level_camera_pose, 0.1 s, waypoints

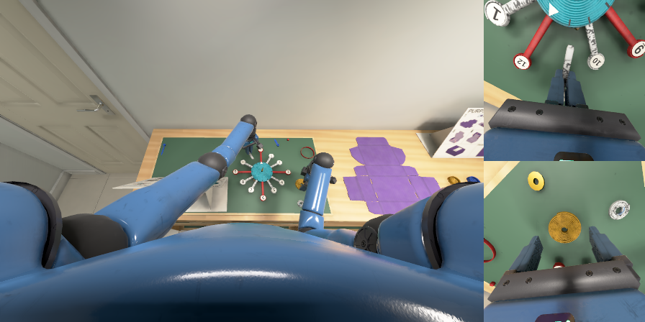R 334 808 311, 0 100 -1, -38 0 -92, 84. L 40 799 494, 4 100 -8, -89 0 -47, 10. Base. Head 0 62. Camera 871, 0 88 47, 100 0 0
R584702328500600499462500408084 L510700373504600492411500453010 B500500500 E500500

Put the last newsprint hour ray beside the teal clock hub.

L512705370505600492413500450000 E497499
